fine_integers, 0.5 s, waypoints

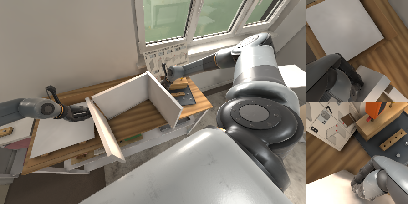R 568 -305 907, 24 77 -59, 14 -63 -77, 0, tips 16 47 122, 24 54 125, 6 53 125, -14 61 120. L 548 132 997, 13 -80 -59, -24 -60 76, 0, tips 15 -44 118, 24 -49 124, 6 -49 123, -13 -51 121. Base. Head -29 55. Camera 113 -35 1516, 50 -27 -82, -48 -88 0
56795,-30455,90654,-22202,-224,-3463,0,1617,4668,12172,2407,5391,12543,560,5273,12478,-1380,6052,12026,54824,13249,99729,22077,-1981,2750,0,1544,-4426,11803,2365,-4894,12371,560,-4888,12327,-1292,-5091,12052,0,0,0,-4993,9668

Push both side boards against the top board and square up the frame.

56996,-31379,90747,-22203,-226,-3460,46,1707,4794,12177,2309,4804,12340,560,4976,12378,-1380,6152,12026,54925,14186,99417,22092,-1884,2796,0,2039,-6421,10932,2266,-3201,11460,560,-4133,11911,-1269,-5113,12061,1,0,1,-4990,9668
